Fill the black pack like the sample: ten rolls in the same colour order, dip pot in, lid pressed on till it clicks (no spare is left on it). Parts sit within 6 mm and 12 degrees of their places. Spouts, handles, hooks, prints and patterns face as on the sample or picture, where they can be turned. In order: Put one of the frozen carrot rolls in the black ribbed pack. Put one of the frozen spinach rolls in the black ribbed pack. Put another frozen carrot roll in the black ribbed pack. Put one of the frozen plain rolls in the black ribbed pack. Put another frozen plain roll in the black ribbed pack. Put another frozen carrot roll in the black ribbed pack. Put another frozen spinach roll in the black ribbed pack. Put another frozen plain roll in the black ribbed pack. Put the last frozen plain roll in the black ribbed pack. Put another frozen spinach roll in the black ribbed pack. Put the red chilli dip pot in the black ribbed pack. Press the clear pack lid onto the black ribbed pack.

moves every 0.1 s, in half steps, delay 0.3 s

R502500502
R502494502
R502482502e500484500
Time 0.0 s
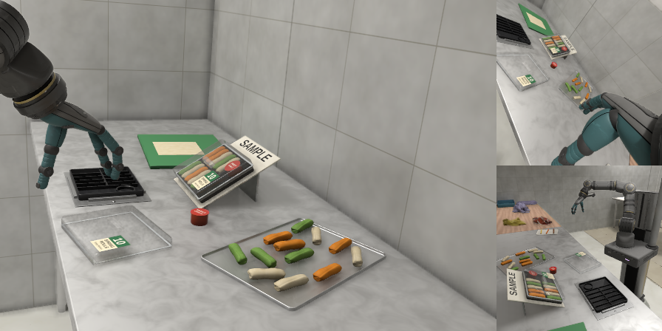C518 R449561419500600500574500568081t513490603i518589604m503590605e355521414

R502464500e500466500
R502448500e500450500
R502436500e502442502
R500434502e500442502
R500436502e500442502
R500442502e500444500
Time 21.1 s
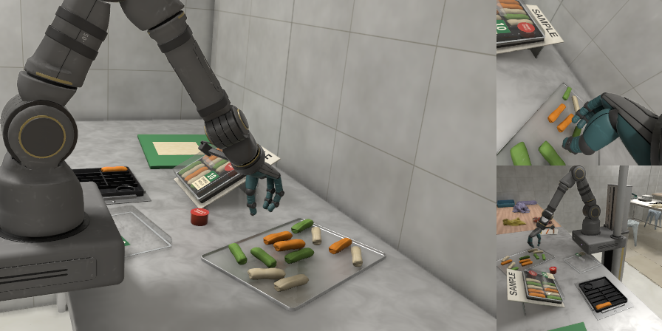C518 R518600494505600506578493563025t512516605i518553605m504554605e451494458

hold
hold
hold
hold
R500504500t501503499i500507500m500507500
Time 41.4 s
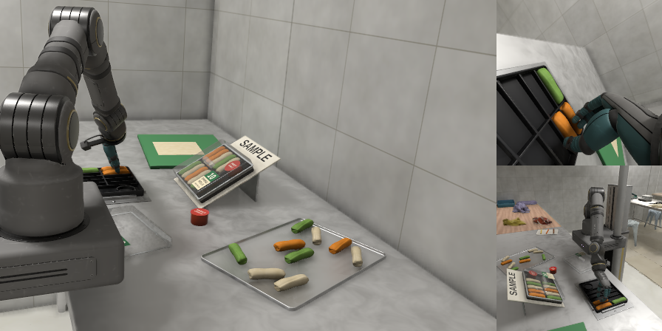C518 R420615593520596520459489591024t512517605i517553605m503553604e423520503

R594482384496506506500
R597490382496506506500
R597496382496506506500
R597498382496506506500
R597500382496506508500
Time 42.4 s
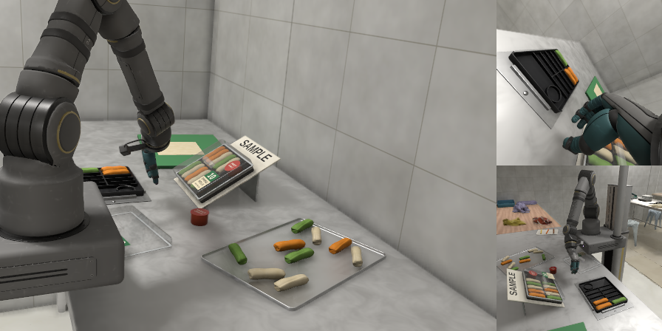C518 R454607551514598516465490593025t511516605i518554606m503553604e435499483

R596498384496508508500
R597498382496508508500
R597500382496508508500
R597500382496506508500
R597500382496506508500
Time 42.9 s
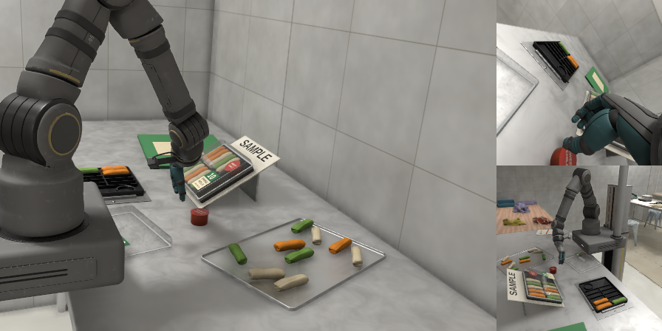C518 R473607528509599512471491595025t511516605i518554606m503553604e442497476

R597500382496506508500
R597500382496508508500e556528495
R597500382496506508500
R595504382496506506500
R595506382496506506500
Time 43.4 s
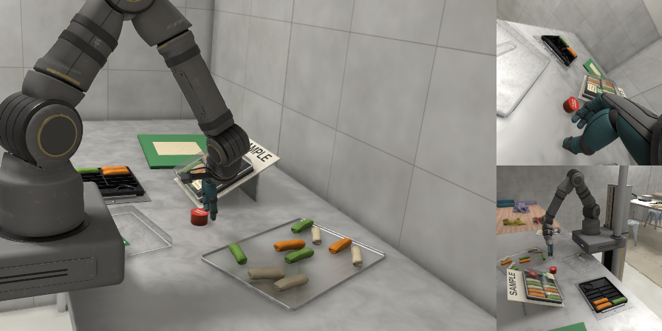C518 R493607505504599510476492597025t511516605i518554606m503553604e452499473

R594514384498506506500
R590520390498504506500
R574532408498504504500
R553540431
R531534461
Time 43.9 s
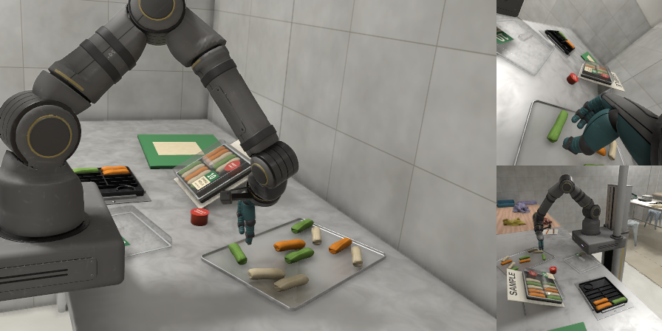C518 R512608482500600508480493598025t511516605i518554606m503553604e465507471

hold
R506508494
hold
hold
hold
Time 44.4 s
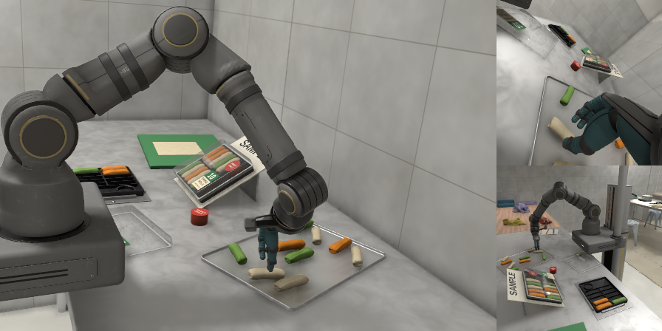C518 R521614471499600507482493598025t511516605i518554606m503553604e476517467

R500504500t501502500i500507500m500507501
R500510500
R500518500
R500524500
R500526500
R500524500
R500518500
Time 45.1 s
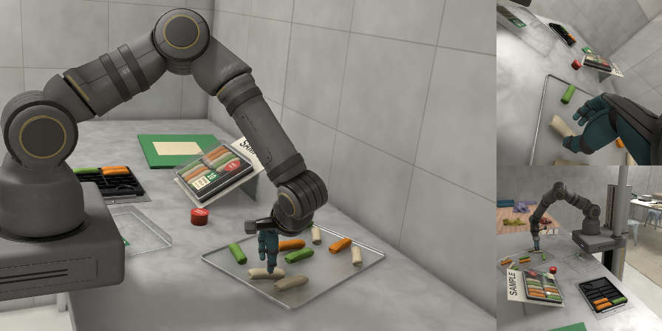C518 R521616471499600507482493598030t512518605i518560606m503560605e477518467

hold
hold
hold
hold
hold
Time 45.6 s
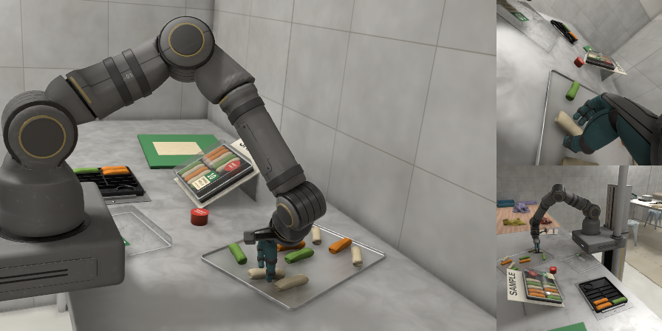C518 R521620471499600507482493598030t512518605i518560606m503560605e479520467

Rt500505500i500496500m500497500
Rt500507500i500494500m500494500
Rt500507500i500494500
Rt500506500i500494500m500494500
Rt500501500i500494500m500494500
Rt501504499i499497499m500499499
R500496500t501506498
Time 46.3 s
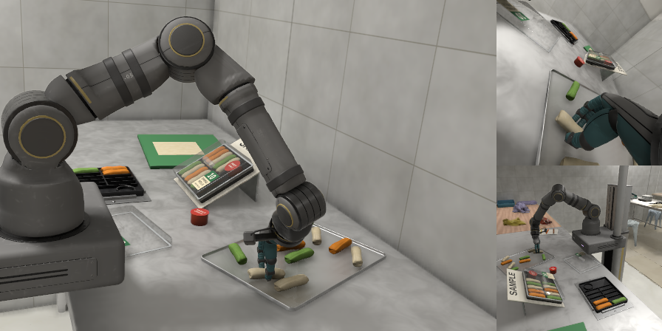C518 R521620471499600507482493598018t512524605i518555606m503555606e479520467

R498480502
R494456508
R473434525500498500500t500504499i500497499m500499500
R451424547
R426434570500496502500
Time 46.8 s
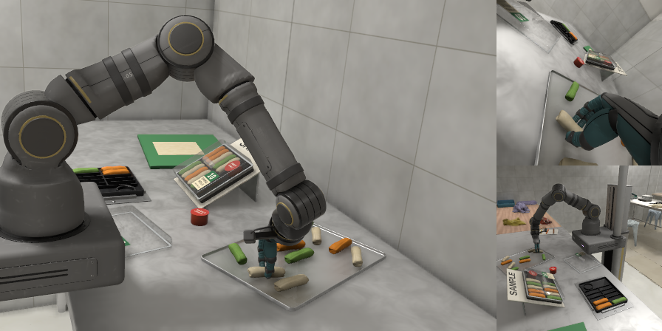C518 R521618471499600507482493598016t513525604i517554606m503554605e478520467

R412448586
R402468596502494502500
R398480600
R396490602502494500500
R396494602500494500500
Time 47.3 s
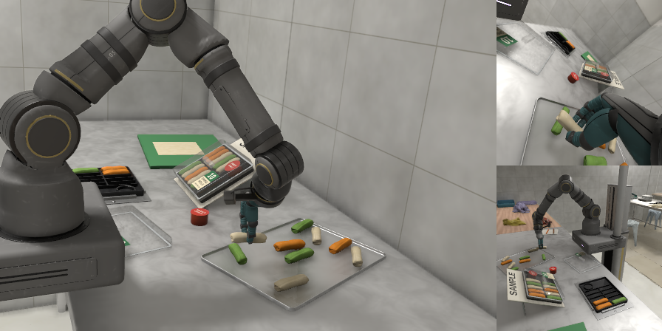C518 R509606482499600506480493598016t513526604i518554605m503554605e466507469

R394498602500492502500
R396498600500492502500e440476509
R396500600502492502500
R396500602502492500500
R396500602502492500500
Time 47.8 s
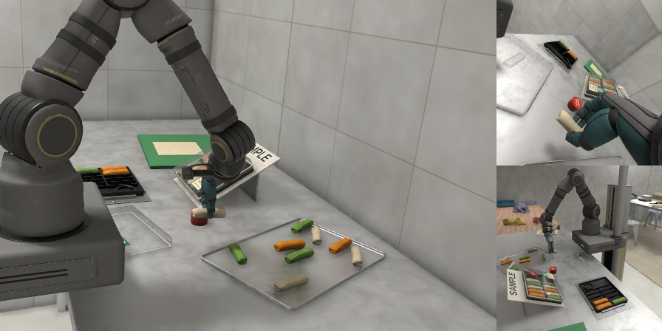C518 R488604503498600507476493597016t512526604i518554605m503554605e452498471

R396498602
R396498600502494500500
R396498600500492502500
R396498600502492502500
R396498602502492502500
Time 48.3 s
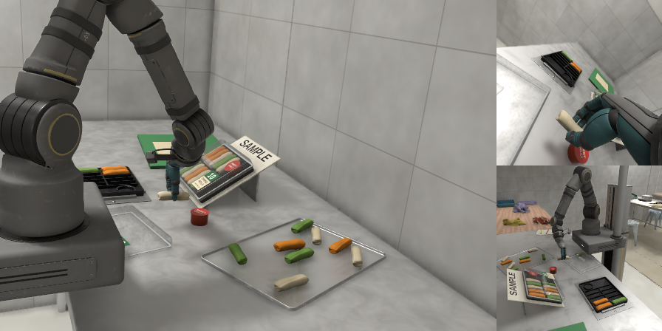C518 R467604523498600507471493596016t512526604i518554605m503554605e442495472

R396498602502492500500
R396498600t499503499m500498499
R396498600502492500500e465518541
R396498600
R396500602502494500500
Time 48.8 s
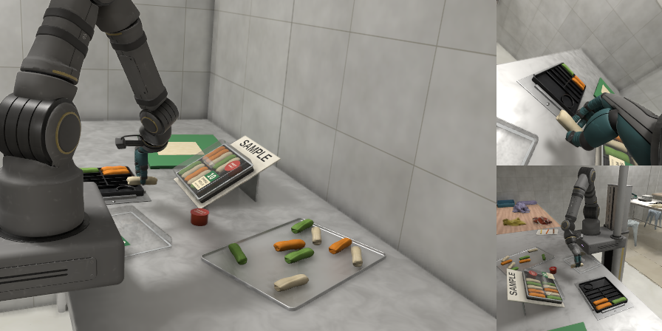C518 R445604543497600507466492594016t512526604i518554605m503554605e435496477

R396500602502494500500
R398502602502494500500
R398506600502494502500
R400516598
R404528594502496500500
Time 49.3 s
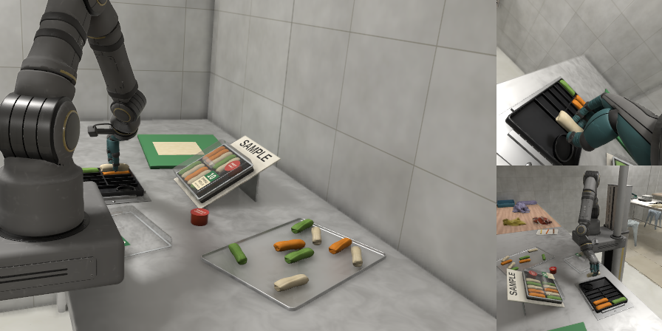C518 R424605564497600507462492592016t511525604i518553605m503554605e429500485

R420544580502496500500
R439556561
R465558537
R486550518
R498532506
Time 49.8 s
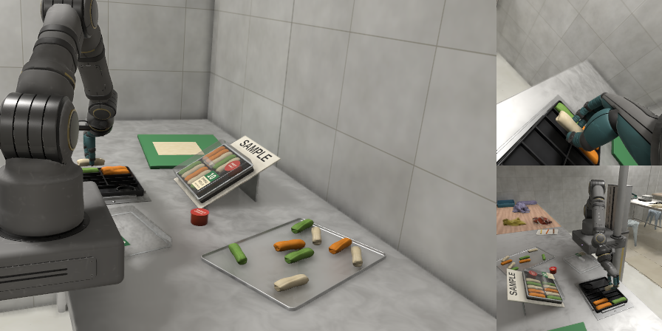C518 R405610582497600507459492591016t511525604i518553605m503554605e422511497

hold
hold
hold
hold
Rt501504499
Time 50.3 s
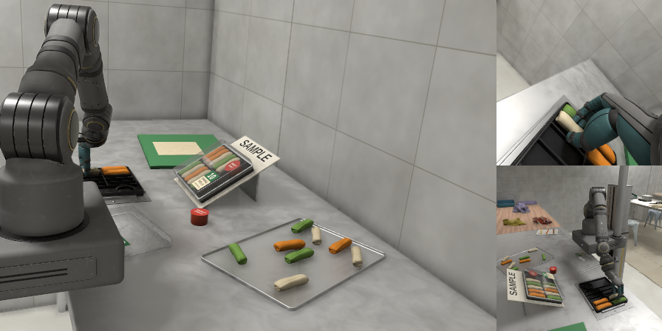C518 R401618585496600508459491591015t511525604i518553605m503553605e421519502

hold
hold
Rt500501500i500500501m500499500
Rt500496500m500499500
Rm500500499
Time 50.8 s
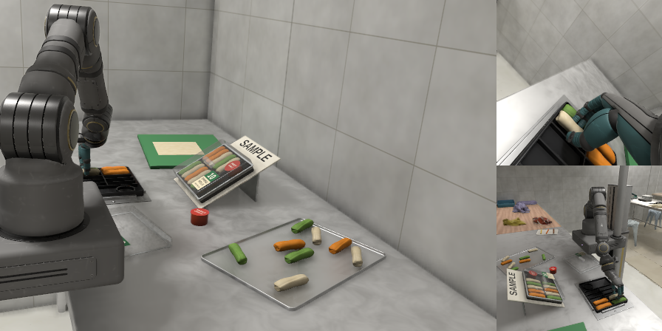C518 R401618585496600508459491591015t512525604i518553605m503553605e421519502

R502500498t500496501
Rt500496500m500501500
Rt499497500m500500501
hold
Rt499497500
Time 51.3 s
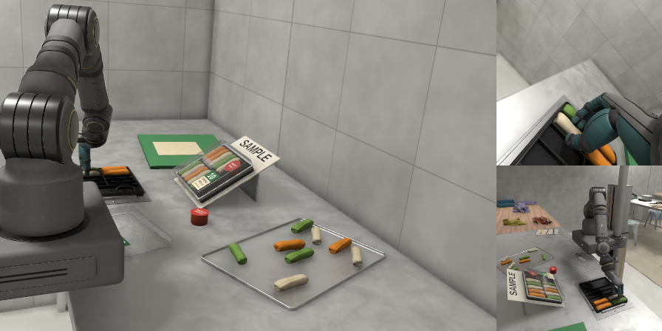C518 R401618585496600508459491591019t512521605i518553606m503553604e421519502

hold
hold
Rm500501500
hold
hold
Rm500501500
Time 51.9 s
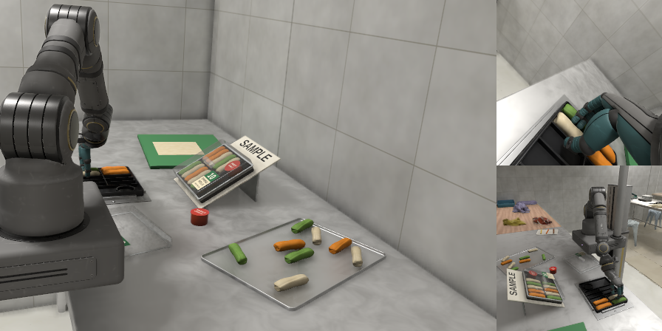C518 R401618585496600508459491591023t511517605i518553606m503553605e421519502

hold
R504488498
R508468494
R524450479
R549444453500498498500
R576450428e527434449
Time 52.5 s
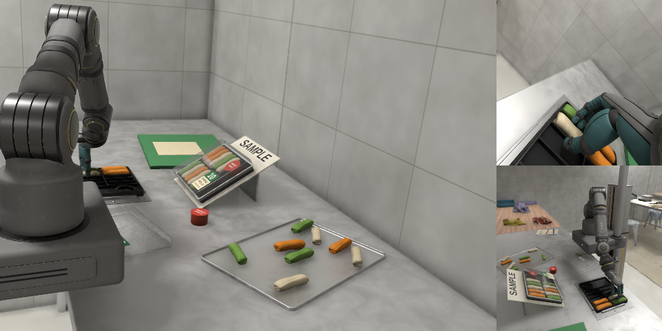C518 R401617585496600508459491591024t511517605i518553606m503553605e421519502

R592462410500498496500e533434443
R602476400502498496500m500499500e533442443
R606486398502498496500
R608494396502496496500
R608496396502496496500m500500501
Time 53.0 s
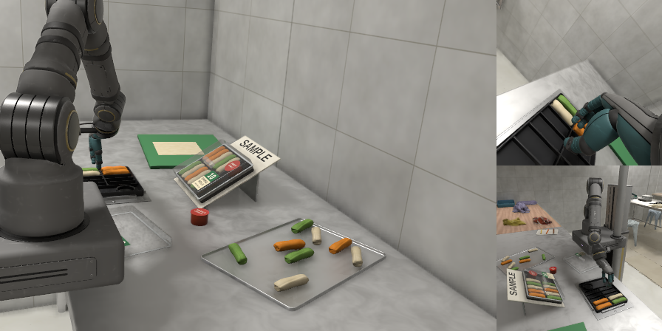C518 R413608575498600509458491590024t511517605i518553606m503554605e425509495

R606498396502496494500
R606500396502496494500
R606500396500496494500
R606500396500496494500
R606500396502496494500
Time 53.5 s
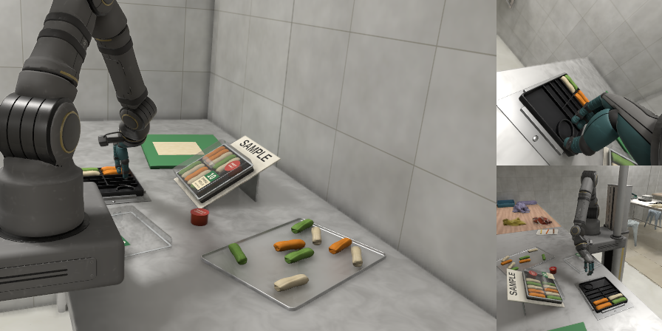C518 R437607553501599511455491589024t511517605i518553606m503553606e433499483

R606500396502496494500
R606500396502496494500e530496481
R606500398502496494500
R606500398502494492500
R606500398502494492500
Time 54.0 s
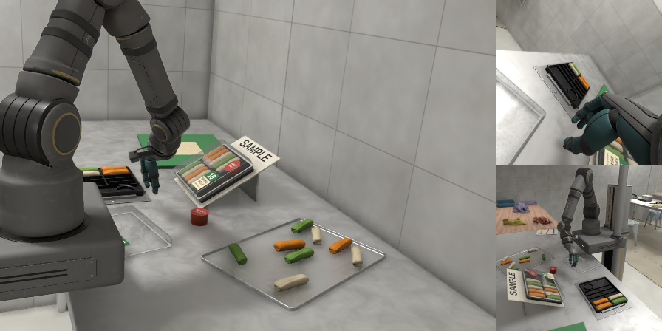C518 R456607534505599513453491588024t511517605i518553606m503553606e439497477

R606500396502496492500
R606500396504496494500
R606500398504496494500
R606500396504496494500
R606500398502496494500
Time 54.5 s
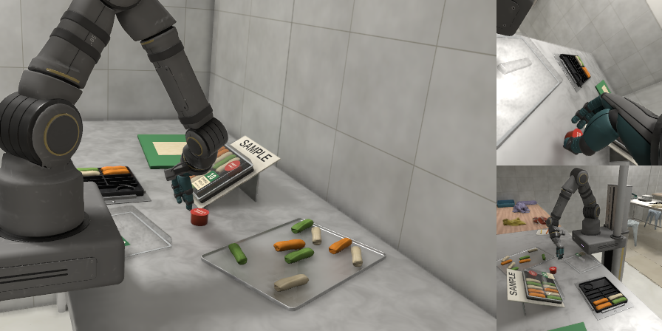C518 R477607515509598515449491586024t511517605i518553606m503553606e446497474

R606500396502496494500
R606502398502496494500
R606502396502496494500
R606504398502496494500
R606506398
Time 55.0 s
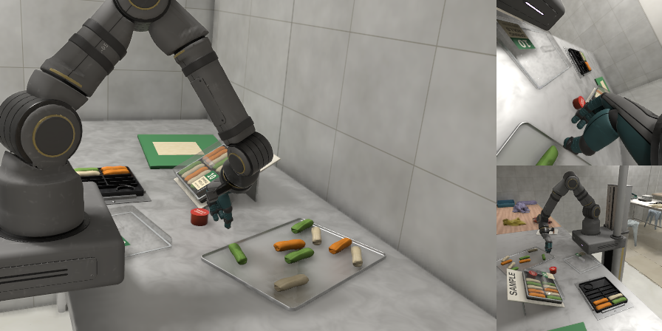C518 R499607495512598518446491584024t511517605i518553606m503553606e458502472

R604512400502498496500
R600518402502498496500
R586528414502498496500
R565538433502498496500
R541536459
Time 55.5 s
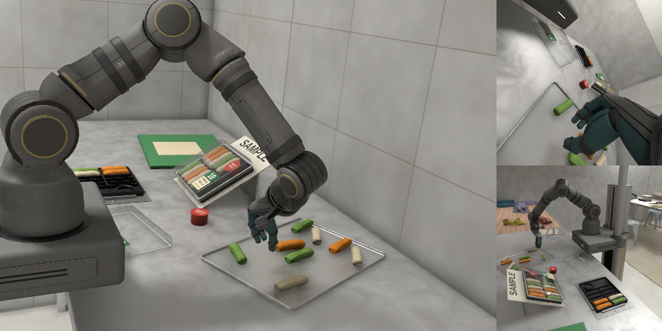C518 R520608475515597520444491582024t511517605i518553606m503553606e473513467

R520526480
hold
hold
hold
hold
